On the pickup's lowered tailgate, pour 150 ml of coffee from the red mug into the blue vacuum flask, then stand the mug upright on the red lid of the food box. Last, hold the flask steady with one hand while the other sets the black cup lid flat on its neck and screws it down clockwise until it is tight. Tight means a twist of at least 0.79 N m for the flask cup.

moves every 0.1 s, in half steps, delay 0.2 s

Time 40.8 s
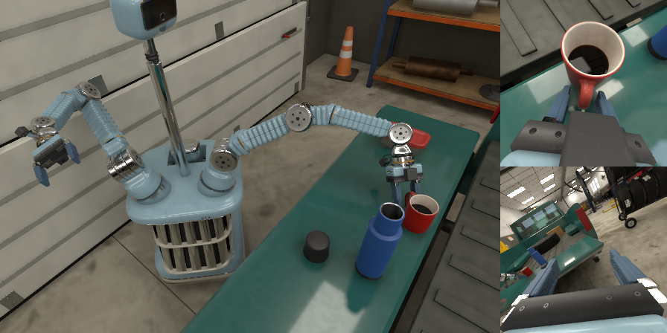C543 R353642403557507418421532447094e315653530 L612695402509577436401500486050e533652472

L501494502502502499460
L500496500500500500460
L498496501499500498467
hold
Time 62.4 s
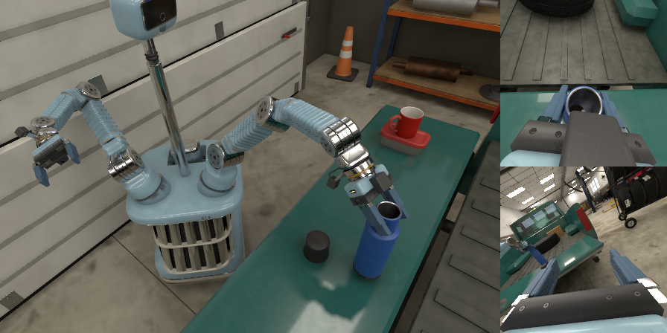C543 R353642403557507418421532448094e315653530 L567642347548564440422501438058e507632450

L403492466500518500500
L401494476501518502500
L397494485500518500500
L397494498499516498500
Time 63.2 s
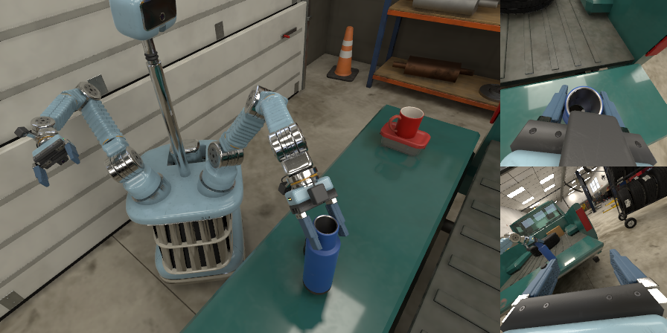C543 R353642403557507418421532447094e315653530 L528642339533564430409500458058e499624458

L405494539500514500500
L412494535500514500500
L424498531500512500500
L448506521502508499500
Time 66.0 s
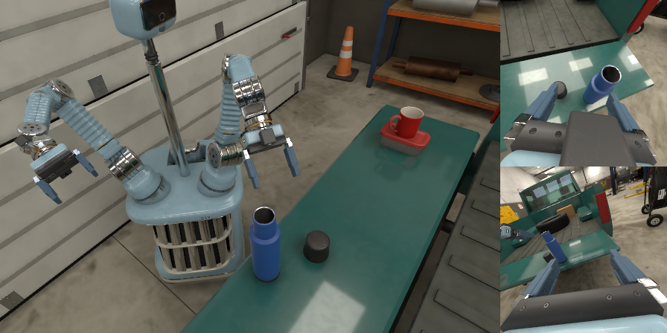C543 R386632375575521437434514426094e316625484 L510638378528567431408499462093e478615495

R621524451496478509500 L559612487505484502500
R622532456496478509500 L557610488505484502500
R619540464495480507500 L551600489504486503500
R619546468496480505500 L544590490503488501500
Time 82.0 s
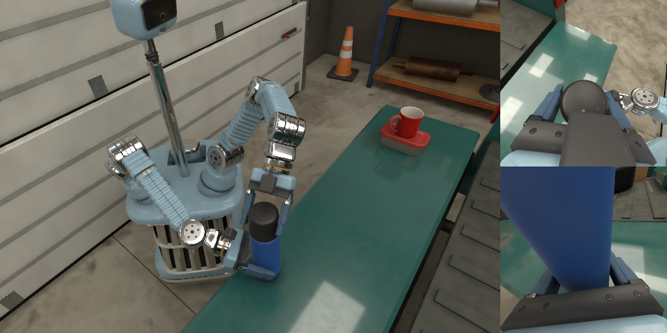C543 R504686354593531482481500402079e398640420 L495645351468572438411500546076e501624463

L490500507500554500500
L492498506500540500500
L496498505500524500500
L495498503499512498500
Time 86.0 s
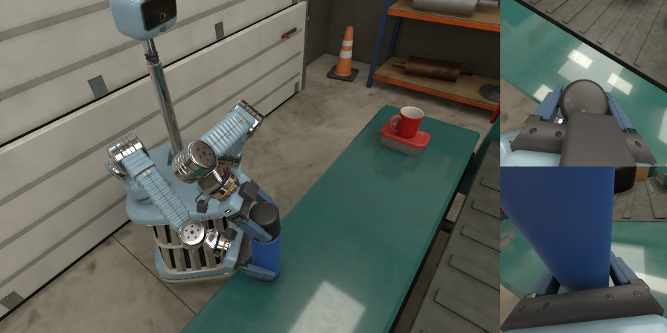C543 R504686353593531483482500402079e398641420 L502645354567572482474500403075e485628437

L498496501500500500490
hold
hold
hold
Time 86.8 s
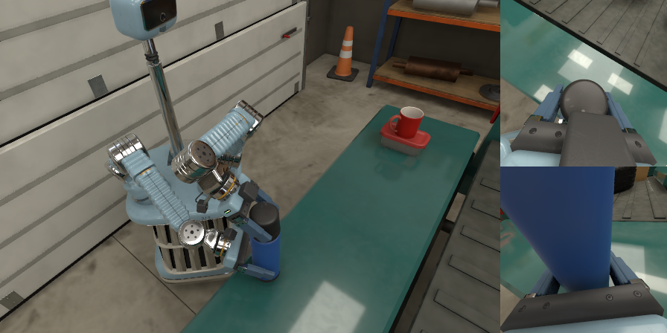C543 R504686354593531483482500402079e398640420 L502645354567572482474500404075e485628437

L495496496500546500500
L494496492500560500500
L491498491500568500500
L489498492500570500500
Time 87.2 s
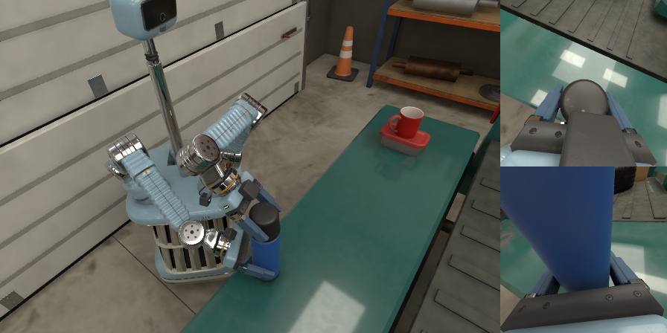C543 R504686354593531483481500402079e398640420 L501645353561572466451500413075e490624448

L490498494500566500500
L491498496500558500500
L491496496500548500500
L492496498500540500500
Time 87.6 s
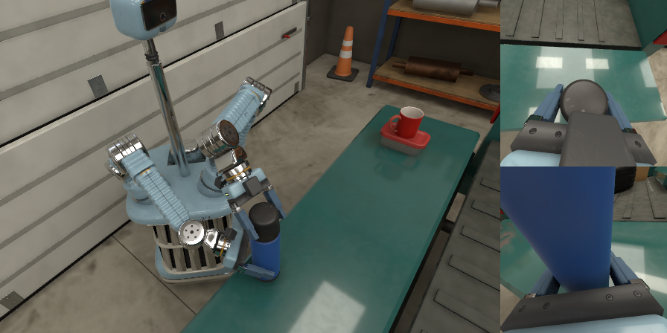C543 R504686354593532483482500402079e398641420 L500645351539572442417500444075e493620463

L492496498500534500500
L493496499500530500500
L493496499500526500500
R499496503 L496498500500522500500
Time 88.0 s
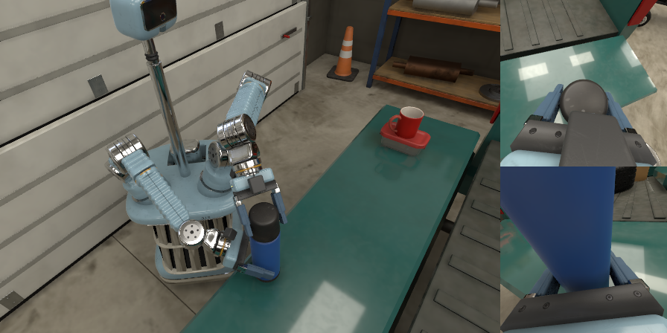C543 R504686354593532483481500402079e398641420 L499645350522572434405500469075e493619468

L494498501500522500500
L496498500500522500500
L494498501500522500500
L494498501500522500500
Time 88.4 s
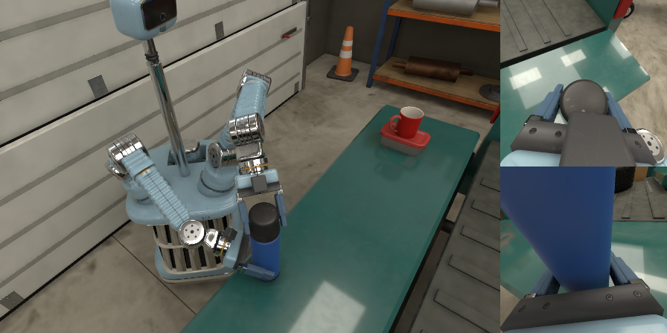C543 R504686353593532481480500402079e398640420 L498645350512571431401500483075e493619470

L494498501500522500500
L493498499500524500500
L493498499500524500500
L494498501502520499500
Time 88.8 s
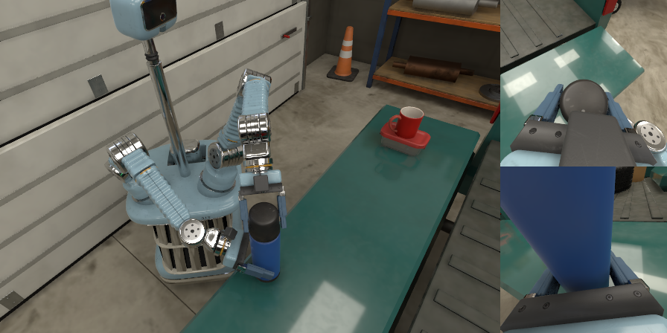C543 R504686353593532480479500402079e398640420 L498645350504571430400500495075e493619470

L494498501500514500500
L494498501500510500500
L494498501501510502500
L496498500501510502500
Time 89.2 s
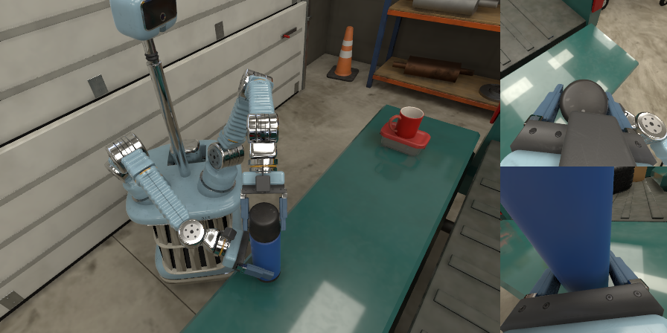C543 R503686353593531481480500402078e398640420 L497645350497571430400501505075e494619470

L494498501501510502500
L494498501501512502500
L492496502500516500500
hold
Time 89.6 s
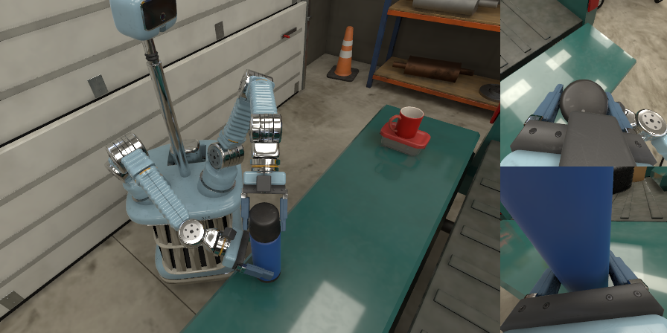C543 R503686353593531481480500402078e398640420 L497645350494571430400501509075e494619469

hold
L494498501501506502500
hold
hold
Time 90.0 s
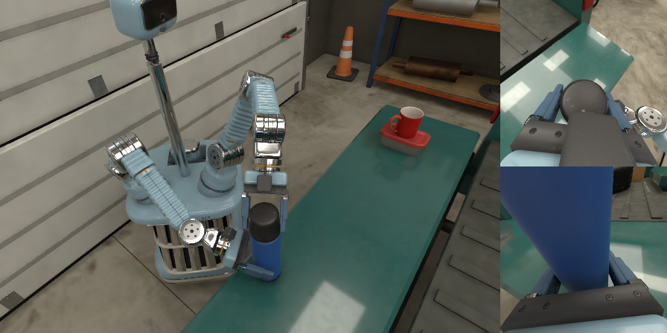C543 R503686353593531480479500402077e398640420 L497645350491571430401501513075e495620469

L494498501501510502500
L492498502501514502500
L492498502501520502500
L492496502501522502500
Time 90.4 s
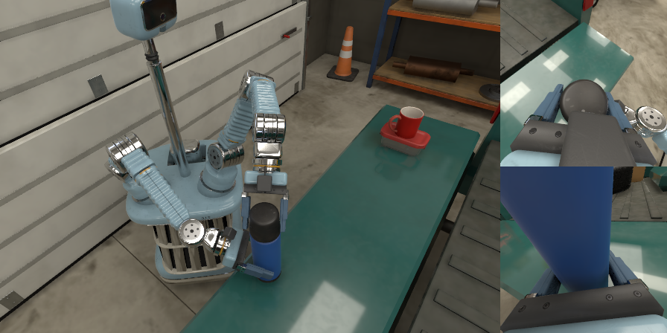C543 R503686353593531480479500402077e398640420 L497645350491571430401501514075e495620469

L492498502501522502500
L490498503501520502500
hold
hold
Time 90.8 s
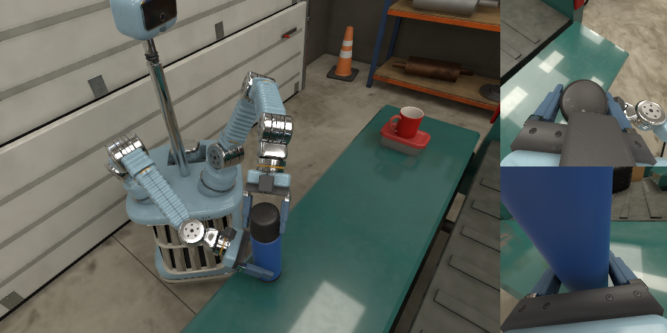C543 R503686353593532480479500402077e398640421 L497645350484571432403501525075e496620468

hold
R498496501500500500500
hold
hold
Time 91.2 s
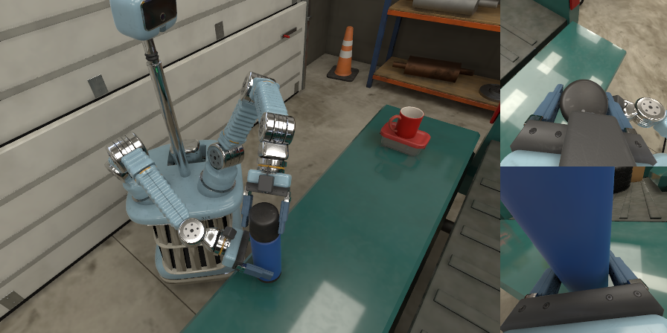C543 R503686353593532480479499402077e397639421 L496645350482571432404502527075e496621468

L496498502
R498496501500500500500
hold
hold
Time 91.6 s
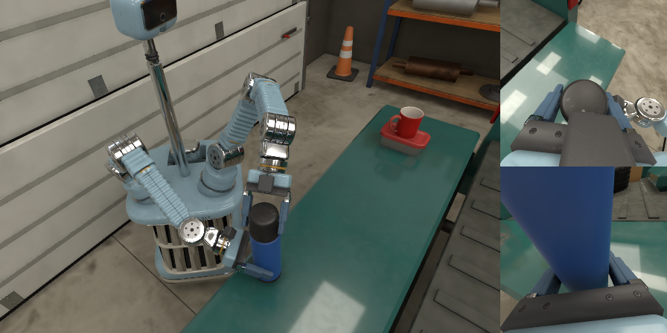C543 R503686353592532478477499403077e397639421 L496645350481571432404501528075e497621467

hold
R499496503500498500517
hold
hold
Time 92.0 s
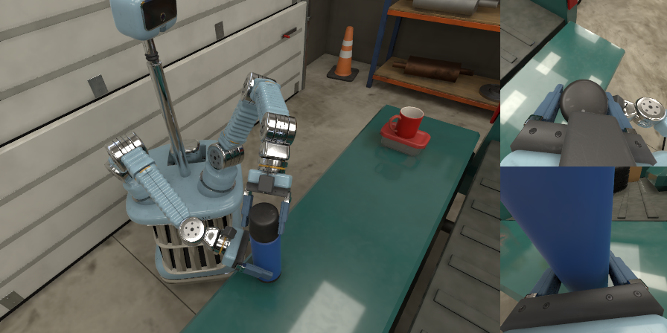C543 R503686353592532478477499403078e397639421 L496645350481571433404501529075e497621467

hold
R495496503
R489494506499496498500
R479492511501492497500 L499494503
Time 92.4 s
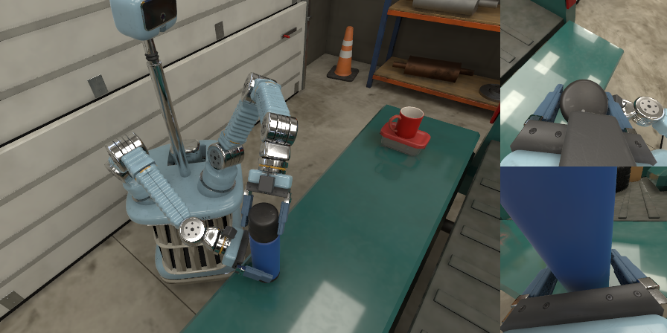C543 R503686353592532479478499403094e397639421 L496645350479571433404500530075e497621467

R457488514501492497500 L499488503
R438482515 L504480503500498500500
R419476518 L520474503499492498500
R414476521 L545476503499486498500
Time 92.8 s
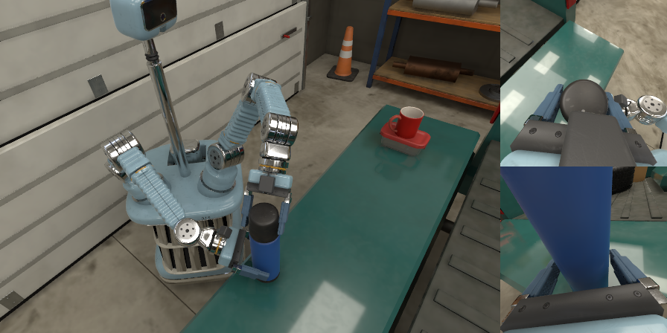C543 R498685355593531482481500402094e391636421 L496645350479572433404500529075e497621467

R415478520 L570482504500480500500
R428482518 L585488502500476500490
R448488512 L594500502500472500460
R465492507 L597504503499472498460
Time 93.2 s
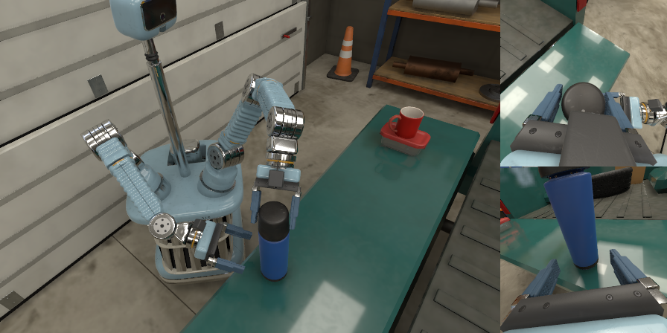C543 R483681358594531482481500402094e381629424 L504642351485572432402500522078e498622466

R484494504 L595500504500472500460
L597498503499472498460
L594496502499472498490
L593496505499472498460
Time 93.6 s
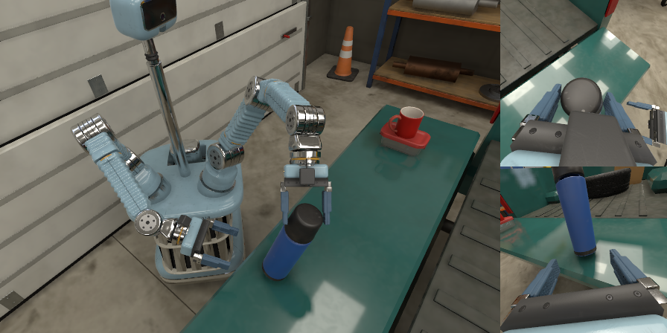C543 R476680360593531482482500402094e376626426 L526642351499572430400499500083e501624464

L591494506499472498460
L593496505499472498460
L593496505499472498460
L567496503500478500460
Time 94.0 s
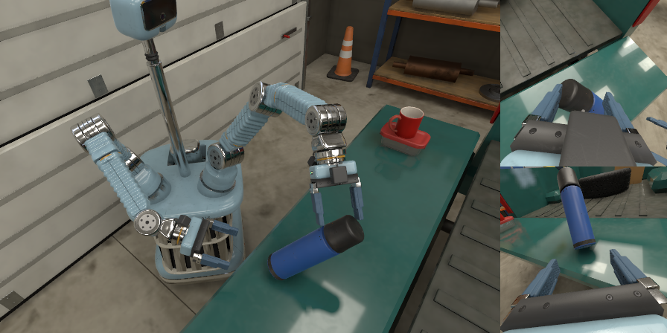C543 R476680360593531483482500402094e376626427 L545642351513572431402500481064e505627459

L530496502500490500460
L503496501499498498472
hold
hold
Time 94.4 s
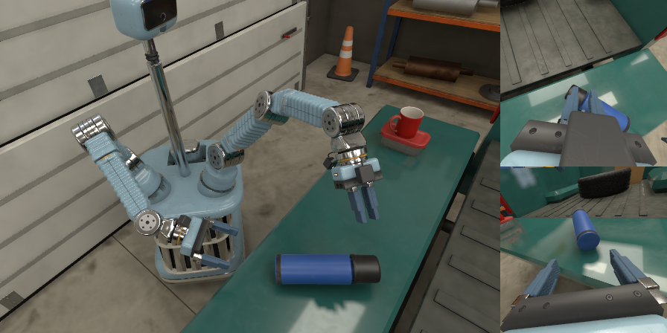C543 R476680360593531483482500402094e376626427 L556642352520572434405499470014e507630455

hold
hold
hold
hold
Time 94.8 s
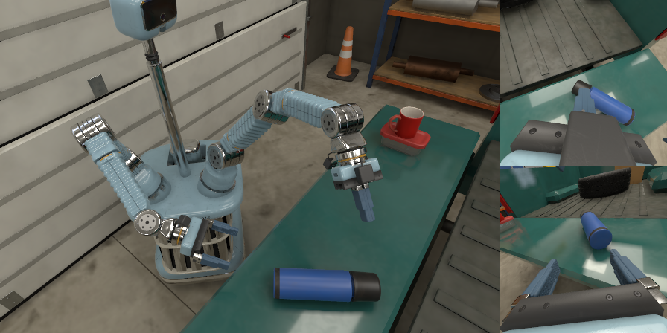C543 R476680360593531483482500402094e376626427 L556642352521571433405500470000e507630456

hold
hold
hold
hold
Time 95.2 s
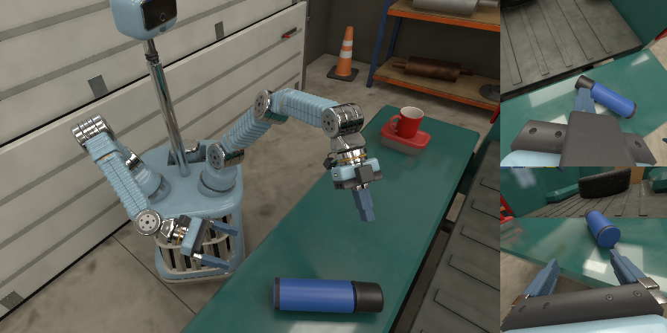C543 R476680360593531483482500402094e376626426 L556642352521571433405500470000e507630456

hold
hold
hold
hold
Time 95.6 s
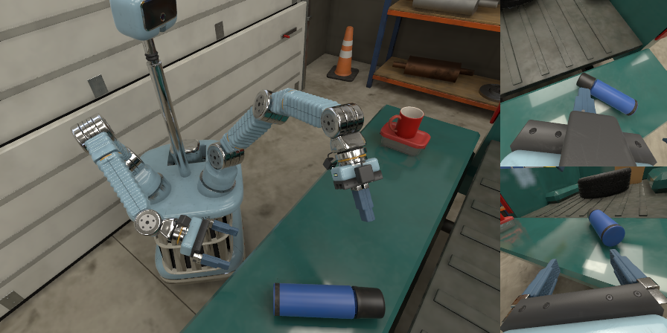C543 R476680360593531483482500402094e376626426 L556642352521571433405500470000e507630456

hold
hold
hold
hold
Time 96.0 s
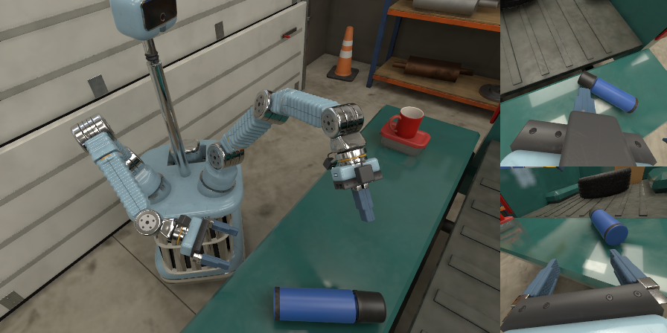C543 R476680360593531483482500402094e376626426 L556642352521571433405500470000e507630456

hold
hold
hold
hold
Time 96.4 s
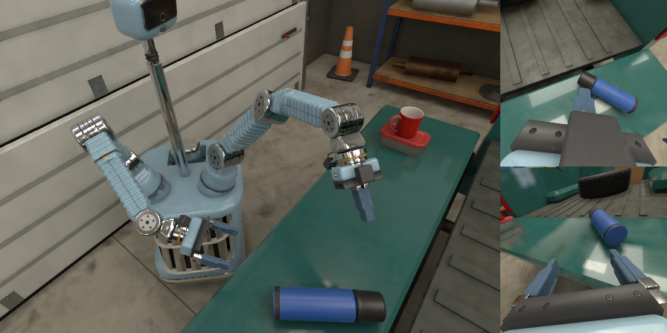C543 R476680360593531483482500402094e376626426 L556642352521571433405500470000e507630456

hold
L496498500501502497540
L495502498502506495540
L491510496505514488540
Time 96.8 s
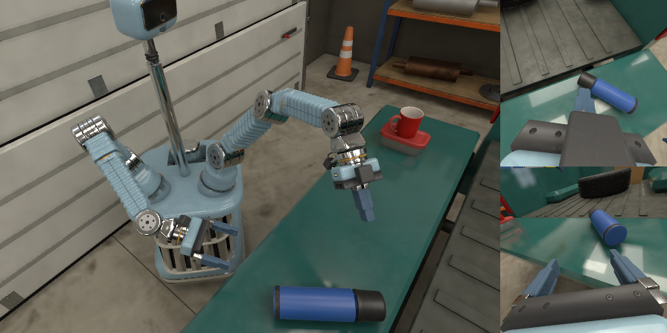C543 R476680360593531483482500402094e376626426 L556642352521571433405500470000e507630456

L487516493507520483540
L480524488510528476540
L476530485514534470540
L472538481517542464539
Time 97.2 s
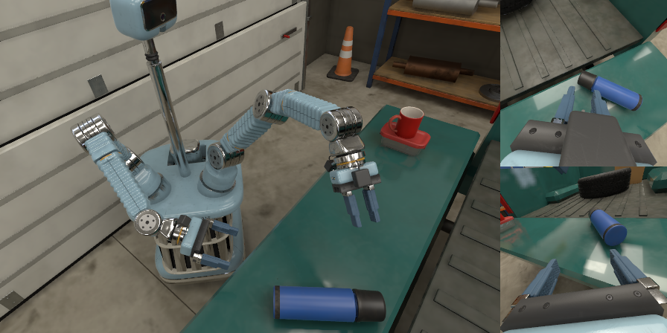C543 R476680360593531483482500402094e376626427 L555645350521572434402510480048e507629456

L468544478520546460500
L465548476520552456500
L465550476520554456500
L465550478520554456500
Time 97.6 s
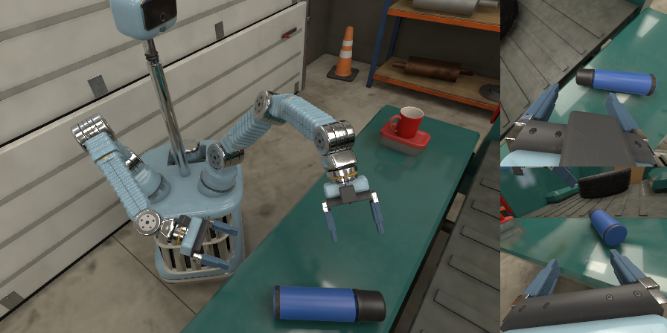C543 R476680360593531483482500402094e376626427 L549654346520575437407535512094e507630454

L465550476520554457500
L465550476520556457500
L467548477520556457500
L467548477519554458500
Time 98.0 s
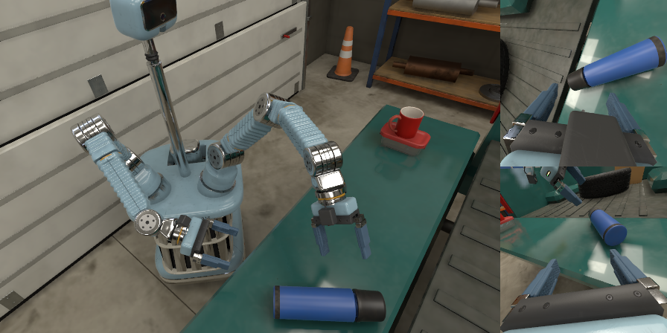C543 R476680360593531483482500402094e376626427 L543665341520577440434556550094e507632451

L465546478518552461500
L469542480518546466500
L475536482515542469500
L479526486512534476500
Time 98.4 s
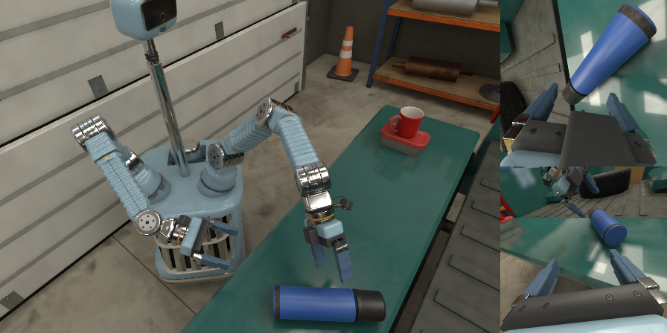C543 R476680360593531483482500402094e376626427 L536675336520580443474560576094e508634447

L484520491509526482500
L488512495505516488500
L494506497502510492500
L496500500503506496500
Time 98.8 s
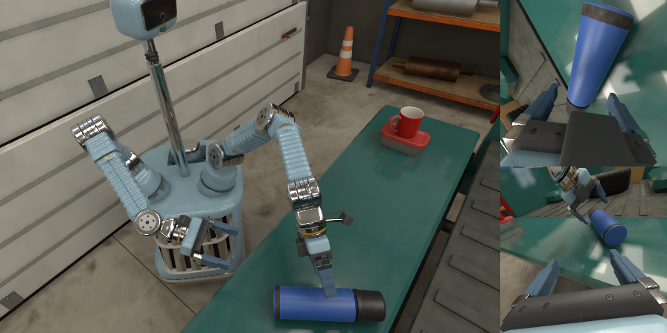C543 R476680360593531483482500402094e376626427 L532681333520581445501556583094e508636444

hold
L498496501500500500500
hold
hold
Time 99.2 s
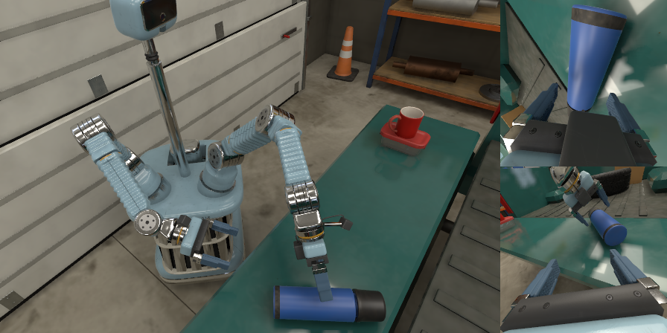C543 R476680360593531483482500402094e376626427 L532682332520582446506554584094e508637444

L499500498504500500500
L502506495509500500500
L506514486515498499500
L510520481521498498500
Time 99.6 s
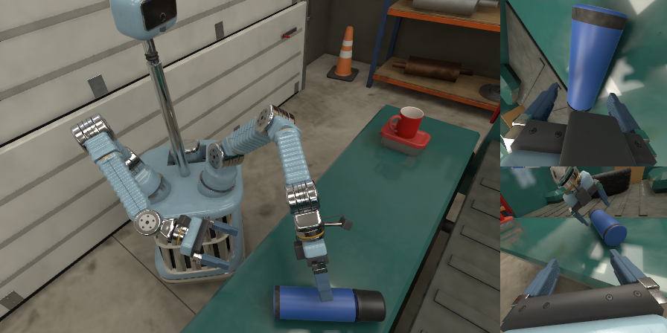C543 R476680360593531483482500402094e376626427 L532683332520582447506553585094e508638442

L511524478525498496500
L512526480523500497500
L508526485519500497500
L506526490515500499500
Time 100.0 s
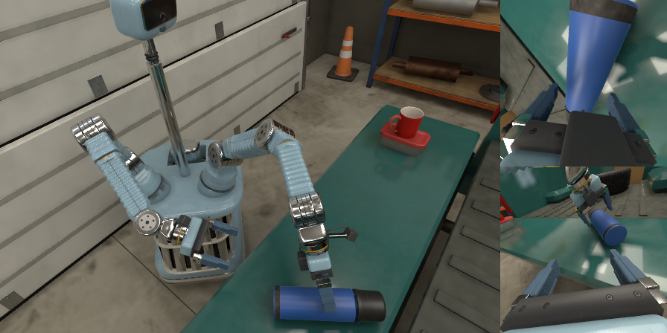C543 R476680360593531483482500402094e376626427 L534688328522589460506540592094e506647428

L505522493511500499500
L504518495506500499500
L503508496
L500500500
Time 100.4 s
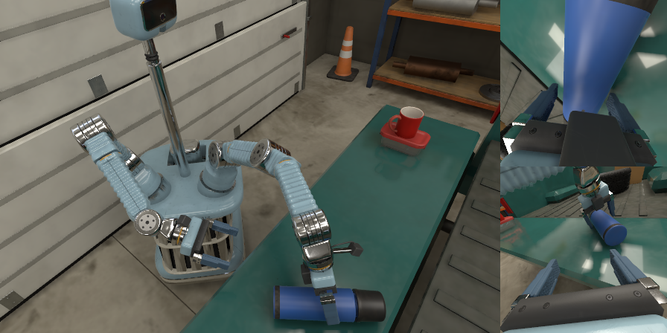C543 R476680360593531483482500402094e376626427 L536693326522593469506530595094e503655420

hold
L499496503500498500460
L498496501500498500460
L496496502500500500460
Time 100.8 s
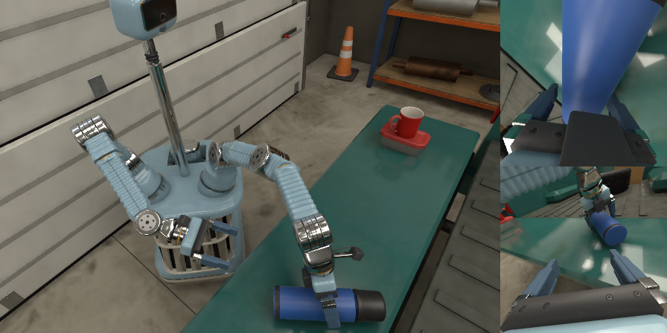C543 R476680360593531483482500402094e376626427 L536694325522593470506530595094e503655419

L497496504500500500460
L499496503500500500490
L499496503500500500490
L499496503501500497490
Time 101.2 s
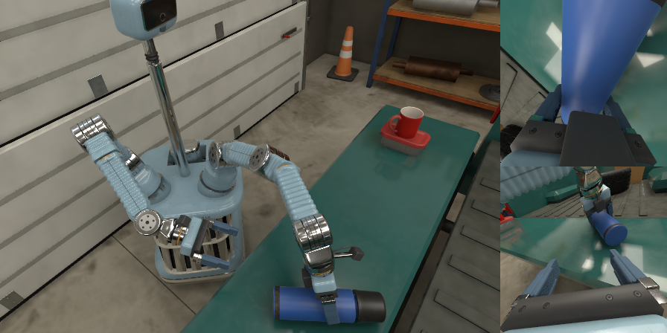C543 R476680360593531483482500402094e376626427 L536694325522593470506530595073e503655419

L499492503
L500486504501500493500
L503474505500500487500
L504460507497500481500
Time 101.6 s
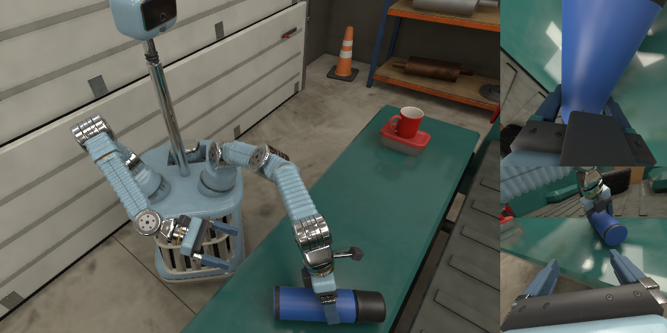C543 R476680360593531483482500402094e376626427 L536694325523593470506529595073e502655419

L506450508498500474500
L510444510497498470500
L512444514497498465500
L516446517497498465500e494470523
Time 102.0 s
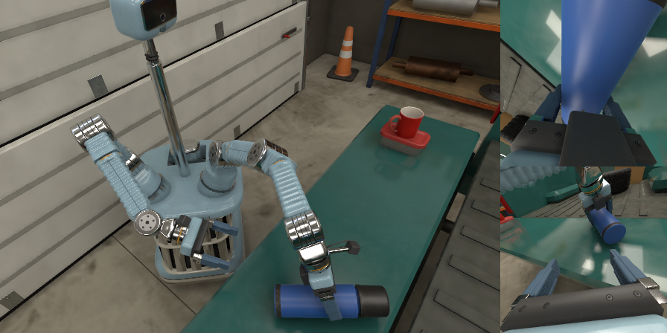C543 R476680360593531483482500402094e376626427 L538688326537588470510529595073e500649422

L519450519496500463500e499470523
L521454518497498465500e493474522
L520456521499498464500
L520456521499498464500
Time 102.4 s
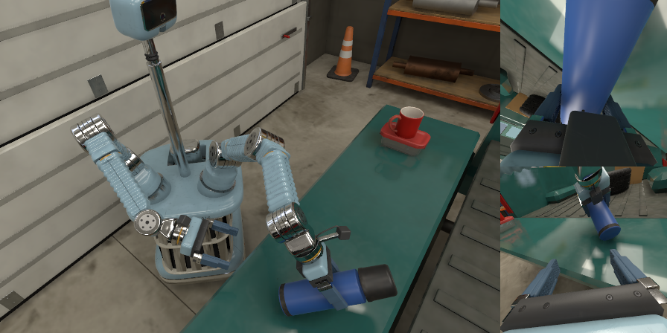C543 R476680360593531483482500402094e376626427 L542678329558575469516527595073e499642427

L524458524499498464500
L527462524497500465500
L527464526497500465500
L526466527499498464500
